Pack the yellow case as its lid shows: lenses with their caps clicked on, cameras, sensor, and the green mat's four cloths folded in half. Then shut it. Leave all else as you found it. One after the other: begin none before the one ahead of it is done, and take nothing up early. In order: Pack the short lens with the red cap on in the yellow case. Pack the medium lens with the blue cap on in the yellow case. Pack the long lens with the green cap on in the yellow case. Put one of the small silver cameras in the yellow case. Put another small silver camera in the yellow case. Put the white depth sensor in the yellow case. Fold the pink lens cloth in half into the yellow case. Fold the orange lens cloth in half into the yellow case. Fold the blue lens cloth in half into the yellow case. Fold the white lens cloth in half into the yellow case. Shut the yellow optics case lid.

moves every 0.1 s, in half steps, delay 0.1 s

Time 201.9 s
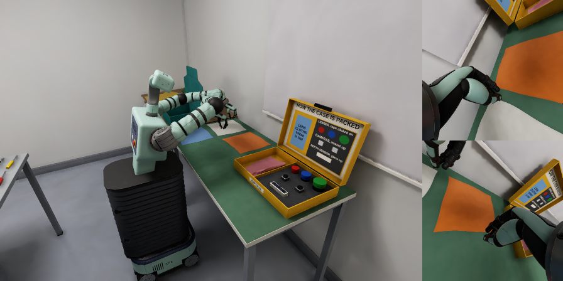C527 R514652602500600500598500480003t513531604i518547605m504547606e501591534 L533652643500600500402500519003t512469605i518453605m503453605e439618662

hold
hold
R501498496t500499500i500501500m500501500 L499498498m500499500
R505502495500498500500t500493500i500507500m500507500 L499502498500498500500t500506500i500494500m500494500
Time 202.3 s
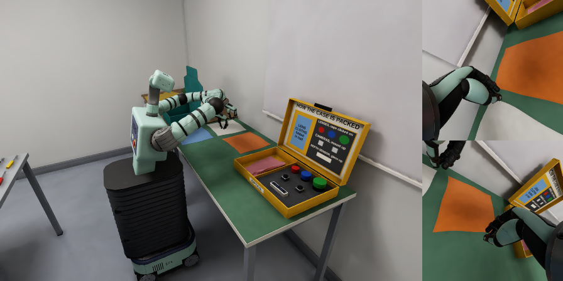C527 R515652602500600500598500480004t513531604i518547605m504547606e502591534 L533653642500600500402500519003t512469605i518453605m503453605e439618662

R512506493500494500500t500488500i500512500m500512499 L501504496500494500500t500512500i500489500m500488500
R519506490500492500500t500486500i500515500m500512499 L505506495500492500500t500515500i500485500m500486500
R526508486500490500500i500510500m500510500 L508508494500490500500m500489500
R532510485500488500500t500494500 L508508494500488500500
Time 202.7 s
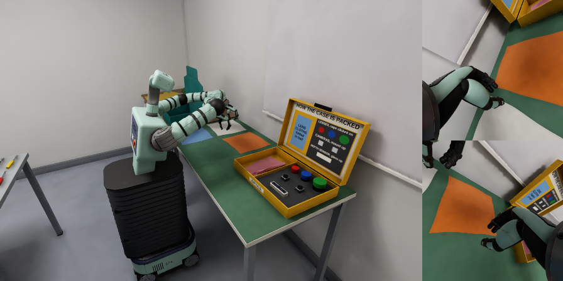C527 R518654601500600500599500485028t512519604i518561605m504559605e503592532 L534655642500600500401500515028t512481605i518440605m503440605e439618661

R537512484500486500500 L508510492500486498500
R539512483502484499500 L509512490500486498500
R543514484502484500500 L509512490502484500500
R547514483500482500500 L511512488502482500500
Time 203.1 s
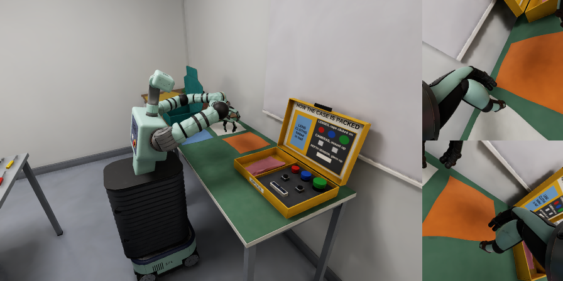C527 R527658598500600500600500496035t512515604i518563605m504563605e507595526 L536658641500600500400500504035t512484605i518437605m503436605e441619660

R549514483500482500500 L511516488500482500500
R551514484500482498500 L512516486500482500500
R553516486500480498500 L512516486500480500500
R553516486502480500500 L512514484500480498500
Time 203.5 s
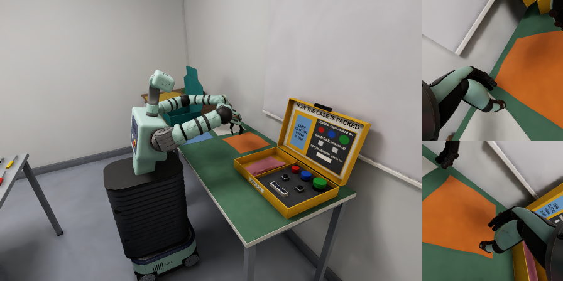C527 R540662594500600500599500512035t512515604i518563605m504563605e512600518 L540662638499600500401499488035t512485605i518437605m503436605e445620657

R553516486502480500500 L513516482500480498500
R550518488500480500500 L511516482500480500500
R550518490500482498500 L511516482500482500500
R547516491500482498500 L510516484502482500500
